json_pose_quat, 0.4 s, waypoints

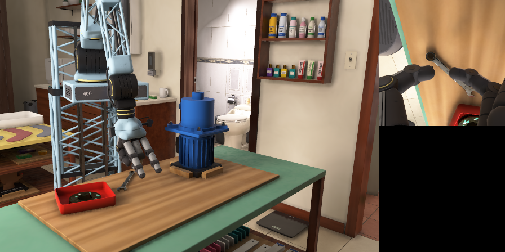R 599 -23 852, 1 9 -100, 99 13 2, 24, tips 0 -25 158, 30 125 157, 0 23 161, -30 125 157. Base. Camera 1687 -441 1240, -84 50 -21, 51 86 2
{"arm": {"position": [0.599, -0.023, 0.852], "rotation": [0.026, -0.657, -0.752, -0.034], "gripper": 0.024, "thumb": [0.000, -0.025, 0.158], "index": [0.030, 0.125, 0.157], "middle": [0.000, 0.023, 0.161], "ring": [-0.030, 0.125, 0.157]}, "base": [0.000, 0.000, 0.000]}

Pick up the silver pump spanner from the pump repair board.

{"arm": {"position": [0.603, -0.025, 0.850], "rotation": [0.015, -0.444, -0.896, -0.003]}}
